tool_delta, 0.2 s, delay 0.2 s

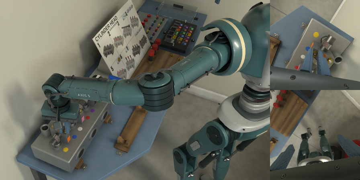R 443 526 1090, 0 100 0, 88 0 47, 110. L -189 773 544, 0 100 0, -100 0 9, 12. Base. Camera 942, 5 72 69, 100 -7 0

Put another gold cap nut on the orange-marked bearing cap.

R500499500 L500500503500500602488 B500500500
